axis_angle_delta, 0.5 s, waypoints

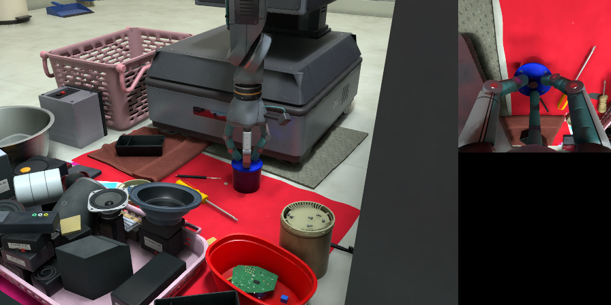R 366 145 82, 0 0 -100, 85 -53 0, 26, tips 0 -21 147, 18 10 146, -19 11 146. Camera 1149 551 562, -77 -44 -47, -50 87 0

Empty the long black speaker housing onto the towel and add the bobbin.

position: -0.1 0.0 -0.2; gripper: 1.7; thumb: 0.0 0.5 0.0; index: -0.4 -0.2 0.0; middle: 0.4 -0.2 0.0
